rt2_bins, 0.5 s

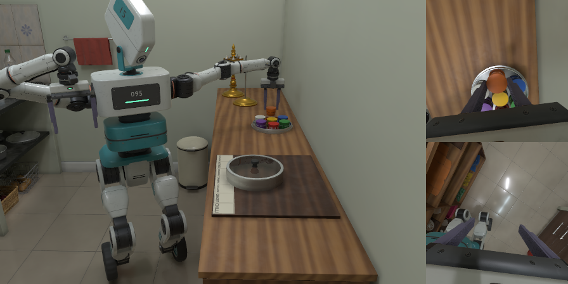R 300 -261 1024, 0 0 -100, 0 -100 0, 128. L -90 809 853, 0 0 -100, 43 90 0, 57. Base. Camera 1693 -283 1491, -86 35 -38, 38 92 -1

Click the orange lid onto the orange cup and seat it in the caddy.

0 128 128 128 128 128 128 0 129 128 97 128 128 128 158 128 128 128
